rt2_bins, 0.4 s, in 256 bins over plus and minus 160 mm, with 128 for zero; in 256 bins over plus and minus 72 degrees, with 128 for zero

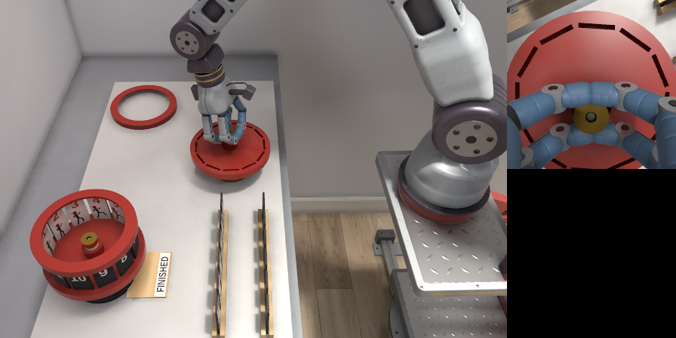R 706 -143 121, -23 10 -97, 39 92 0, 0, tips 19 -5 131, 18 3 131, -18 5 131, -18 -4 130. Base. Camera 677 619 807, -2 -70 -72, -100 3 0

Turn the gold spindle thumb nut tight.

0 129 129 128 128 128 58 255 128 127 128 128 129 128 128 128 129 128 127 128 128 128 128
